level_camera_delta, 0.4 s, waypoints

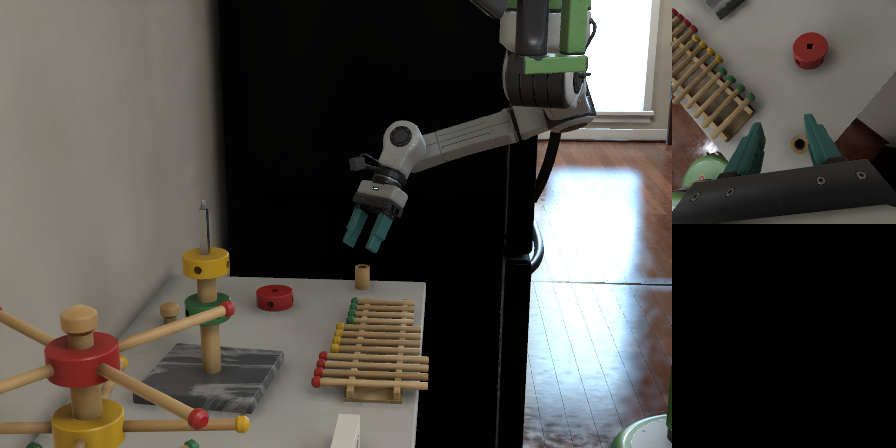R 45 566 1823, -41 81 -43, -71 2 70, 52. Base. Camera 671, 0 28 96, 100 1 0

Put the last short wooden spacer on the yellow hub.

R525527547500503503500 B500500500
